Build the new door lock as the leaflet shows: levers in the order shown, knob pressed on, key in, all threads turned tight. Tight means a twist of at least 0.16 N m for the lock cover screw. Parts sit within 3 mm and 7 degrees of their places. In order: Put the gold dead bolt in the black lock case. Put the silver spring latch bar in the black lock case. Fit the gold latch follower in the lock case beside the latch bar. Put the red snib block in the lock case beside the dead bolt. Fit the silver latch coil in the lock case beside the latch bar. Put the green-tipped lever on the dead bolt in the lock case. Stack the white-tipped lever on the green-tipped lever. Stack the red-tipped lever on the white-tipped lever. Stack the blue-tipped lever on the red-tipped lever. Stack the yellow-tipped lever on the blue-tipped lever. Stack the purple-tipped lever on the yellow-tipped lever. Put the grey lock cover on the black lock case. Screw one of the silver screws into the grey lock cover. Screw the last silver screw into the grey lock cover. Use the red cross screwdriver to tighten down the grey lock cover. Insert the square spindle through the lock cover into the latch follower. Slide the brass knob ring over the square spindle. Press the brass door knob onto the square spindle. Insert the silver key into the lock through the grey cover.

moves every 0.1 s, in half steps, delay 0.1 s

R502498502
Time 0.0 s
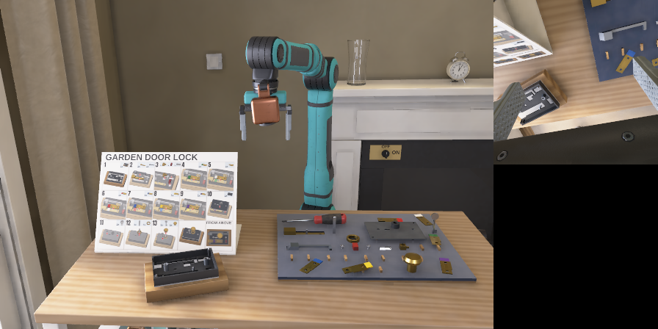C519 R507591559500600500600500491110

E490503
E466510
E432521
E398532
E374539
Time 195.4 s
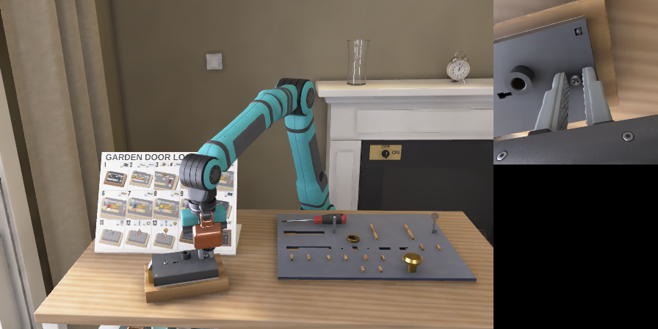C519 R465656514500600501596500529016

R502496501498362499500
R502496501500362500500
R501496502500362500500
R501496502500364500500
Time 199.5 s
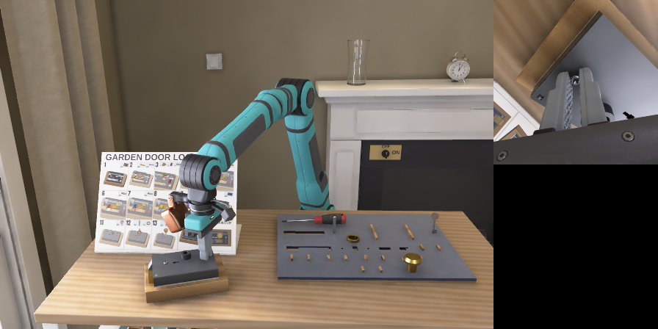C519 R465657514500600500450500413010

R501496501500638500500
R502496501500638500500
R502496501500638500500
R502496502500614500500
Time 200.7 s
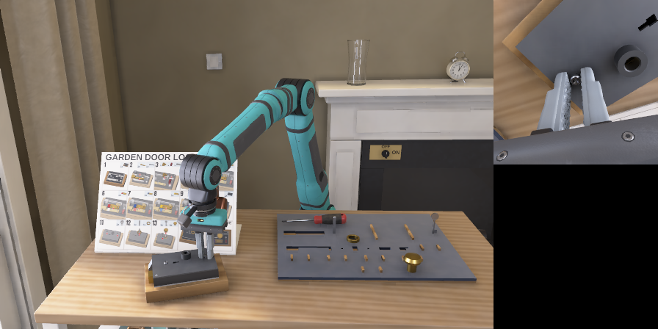C519 R465657514500600500401500517020

R502498502500364500500
R502498502500362500500
R502498501498362499500
R502496501498362499500
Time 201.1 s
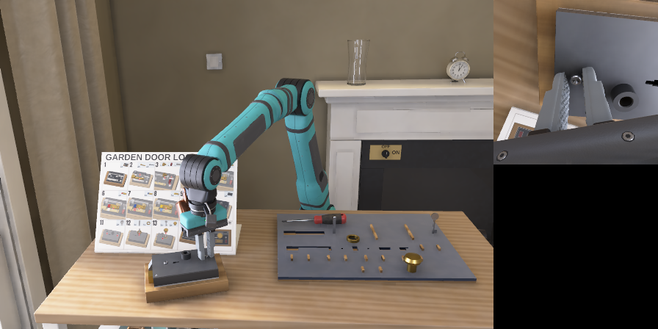C519 R465657514500600501420500440016

R501496501500362500500
R502496503500362500500
R503498501500362500500
R502498502498362500500
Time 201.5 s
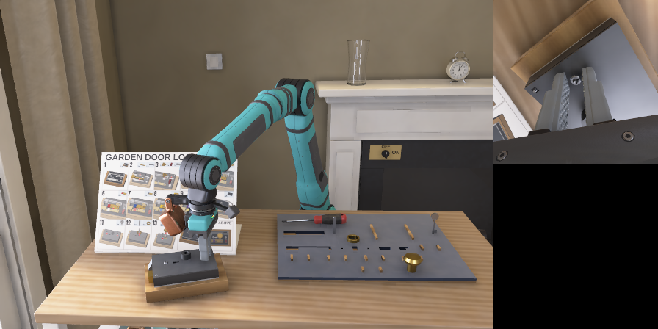C519 R465657514500600501490501400016

R502498502498362500500
R502496502498362500500
R501496503500364500500
R502496501500364500500
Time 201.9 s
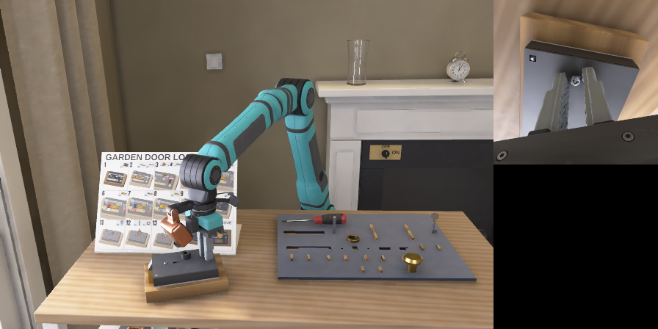C519 R465657514500600500567500426016

R501496501500364500500
R503496501499362498500
R503496501499362498500
R502498502500362500500
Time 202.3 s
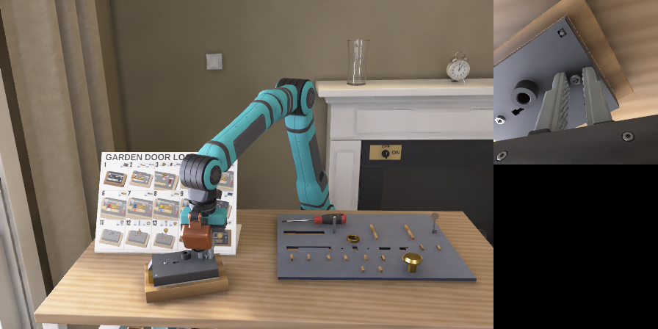C519 R465657514500600500600500498016

R502498502500362500500
R501498502498362499500
R502496501498362499500
R502496501500362500500
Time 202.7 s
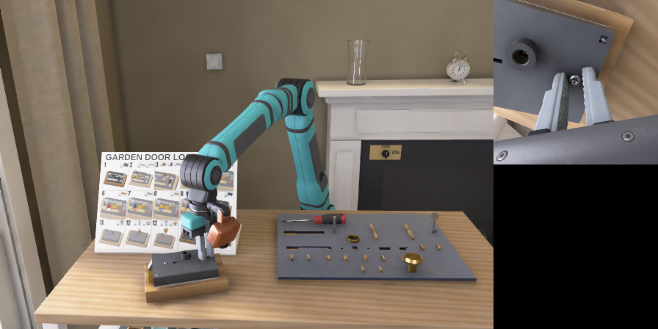C519 R465657514500600500569500573016

R501496502500362500500
R501498502500362500500
R502498501500364500500
R502496502500364500500
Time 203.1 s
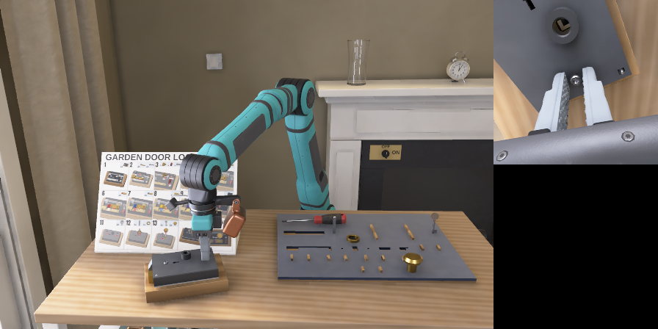C519 R465657514500600500493500600016

R504496503500370500500
R501496503500408500500
R502498501500452500500
hold
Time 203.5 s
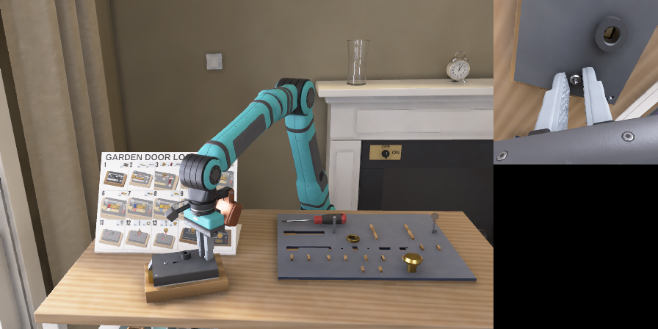C519 R465657514500600500431500572016

hold
hold
R501496501501500501484
hold
hold
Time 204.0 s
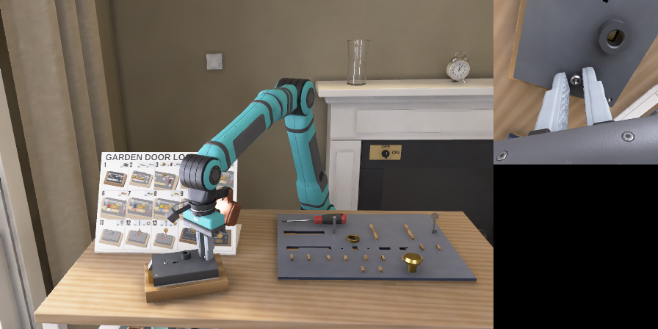C519 R465657514500600500429500570011

hold
R501496501500526500500
R501496501500570500500
R501496501499610501500
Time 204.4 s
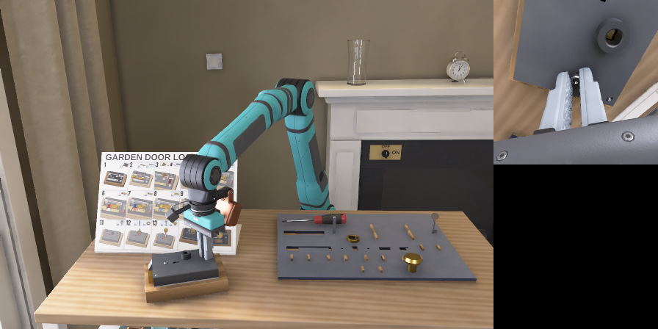C519 R465657514500600501434499575010

R502496501499632502500
R502496501499636502500
R502496501498638499500
R502496502498638500500
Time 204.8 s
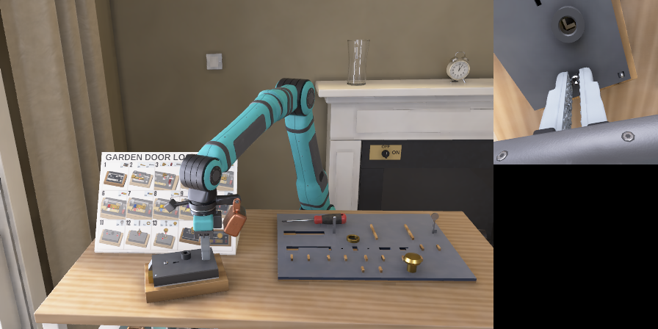C519 R465657514500600501505499600010

R502496502498638500500
R503496501500638500500
R501496502500638500500
R501496501500638500500
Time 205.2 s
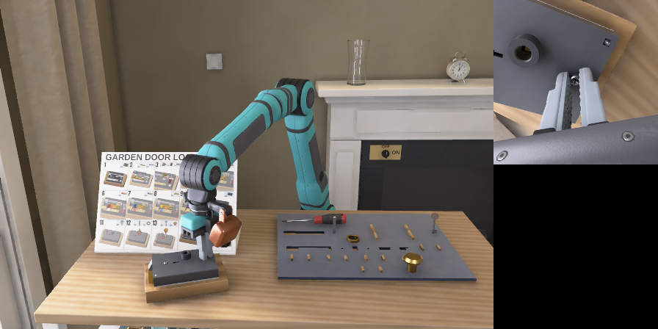C519 R465657514500600500577499564010

R502496501501638503500
R502496501501638503500
R502496502500638502500
R502496502500638502500
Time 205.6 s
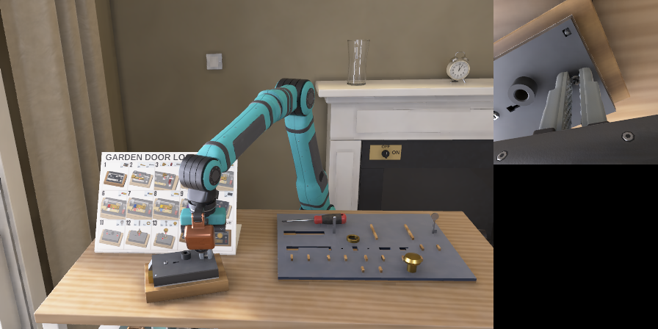C519 R465657514500600501599500487010

R502496501499638502500
R503496501501636502500
R501496502501636502500
R502496501500638500500
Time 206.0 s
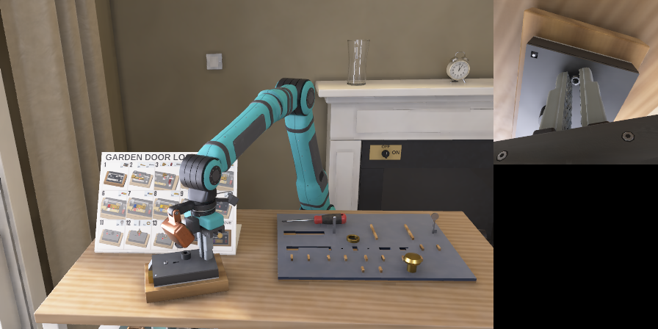C519 R465657514500600500558500418010

R502496501500638500500
R502496501500638500500
R502496502500638500500
R502496502500638502500
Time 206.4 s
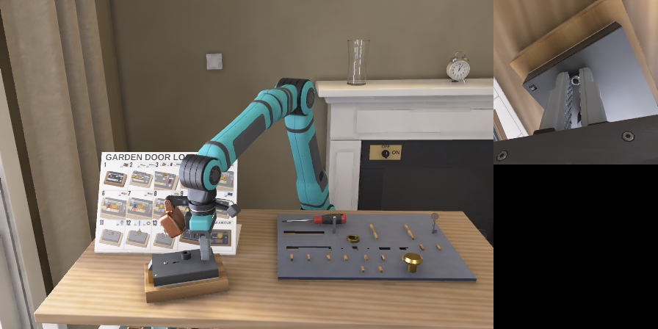C519 R465657514500600500489500401010

R503496501501638502500
R503496501502638499500
R501496501501638499500
R502496501500638500500
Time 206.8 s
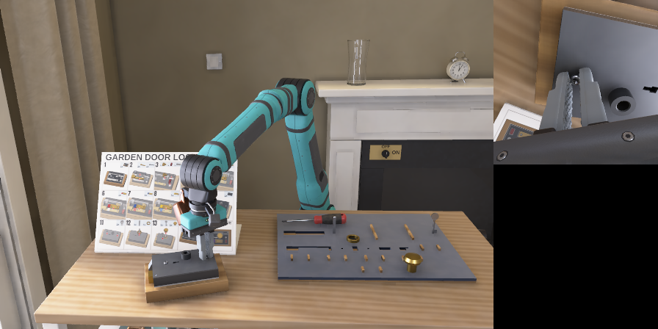C519 R465657514500600500414500450010

R502496501500638500500
R502496502500614500500
R502496502500570500500
hold
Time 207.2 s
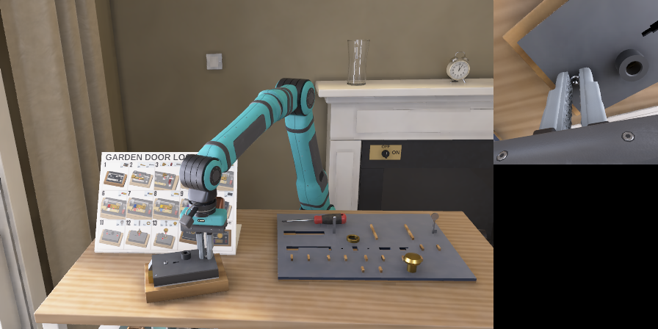C519 R465657514500600500403500523010

hold
hold
hold
R502496501500454500510
R502496501500408500506
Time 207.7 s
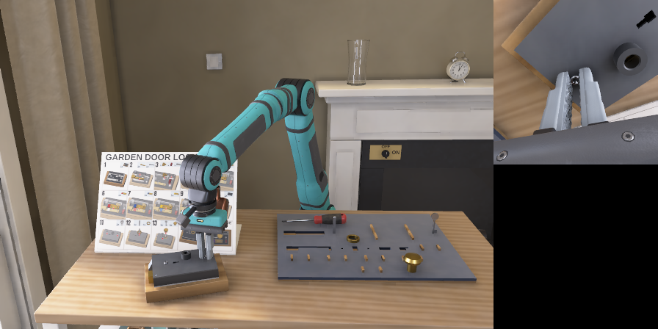C519 R465657514500600500404500529010

R502496501500370500500
R502498502500362500500
R502498502500362500500
R502498501498362499500
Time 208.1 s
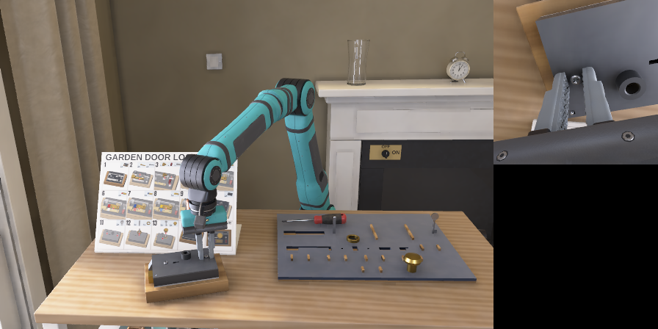C519 R465657514500600500406500467016

R502496501498362499500
R501496501500362500500
R502496503500364500500
R503498501500364500500
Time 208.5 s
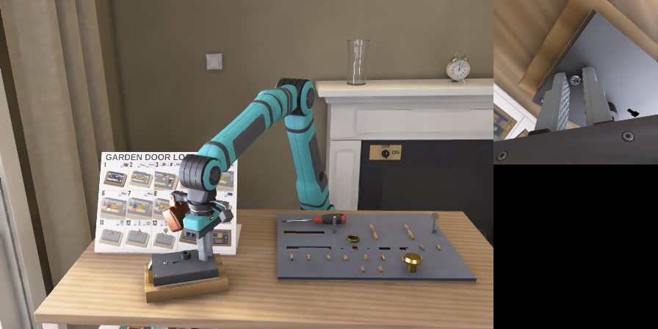C519 R465657514500600500461500408016

R502498502498362500500
R502498502498362500500
R502496502498362500500
R501496503500362500500
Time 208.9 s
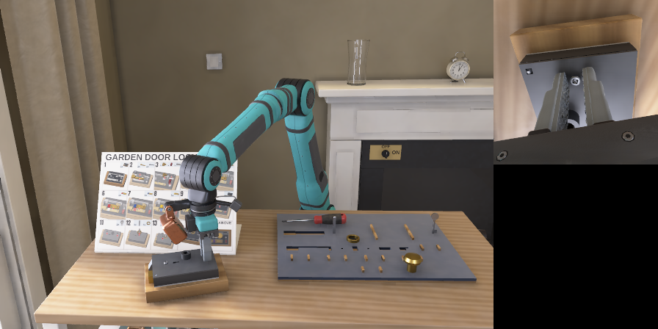C519 R465657514500600500541500409016

R502496501500362500500
R501496501500362500500
R503496501499364498500
R503496501499364498500
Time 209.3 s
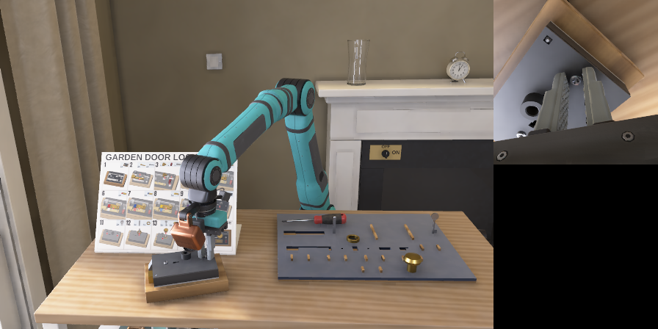C519 R465657514500600501595500468016

R502498502500362500500
R502498502500362500500
R501498502498362499500
R502496501498362499500
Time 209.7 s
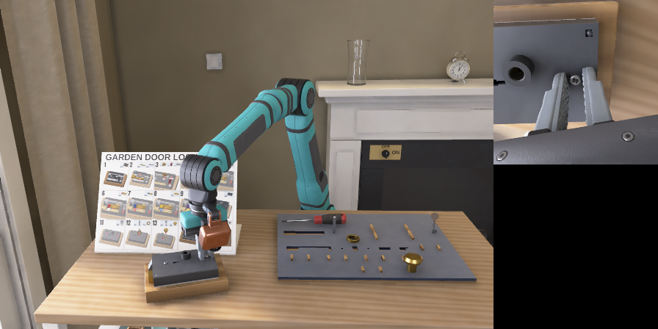C519 R465657514500600500588500548016

R502496501500362500500
R501496502500362500500
R501498502500362500500
R502498501500362500500
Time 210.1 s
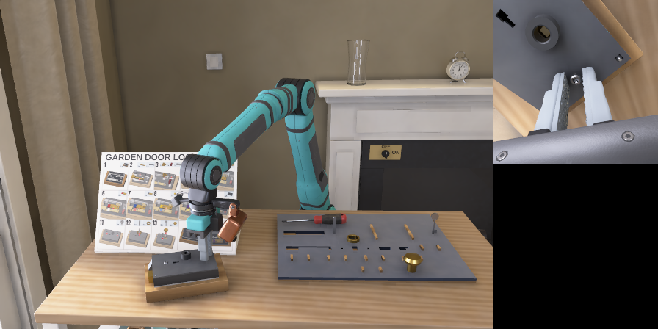C519 R465657514500600500523500597016

R502496502500364500500
R504496503502370500500
R501496503500408500500
hold
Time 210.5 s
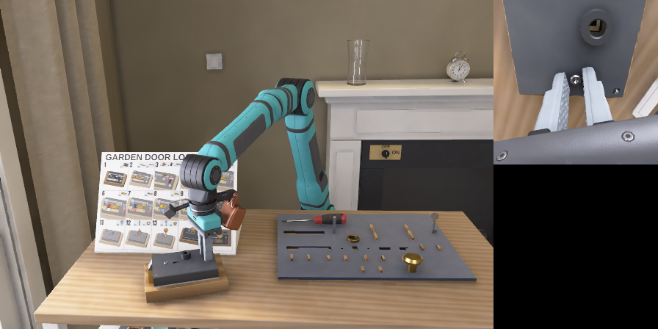C519 R465657514500600500453500589016

hold
hold
hold
R503496500500500500484
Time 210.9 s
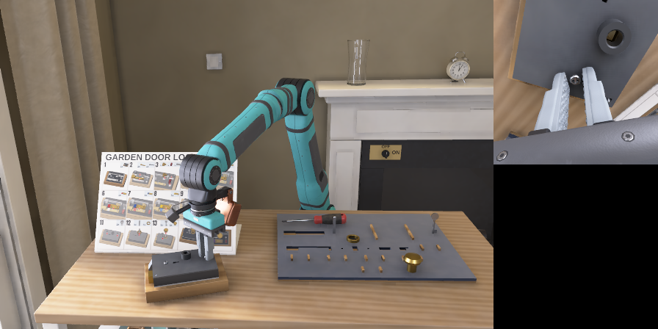C519 R465657514500600500429500570016

hold
hold
R501498501
R501498501501524501500
R501498501501568501500
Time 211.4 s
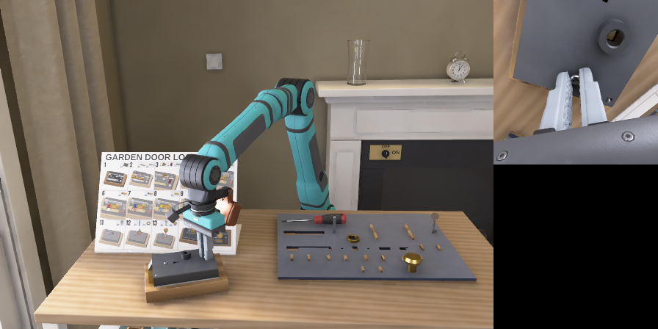C519 R465657514500600500429500570010

R501498501500610500500
R502498501500632500500
R502498501500638500500
R502498501499638502500
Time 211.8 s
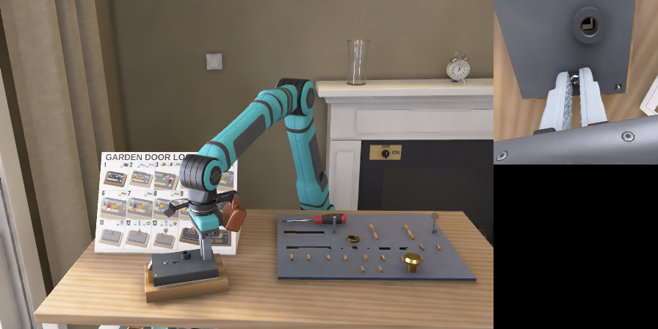C519 R465657514500600501474500596010

R502498502498638502500
R502498502498638502500
R503496501498638501500
R501496502500638500500
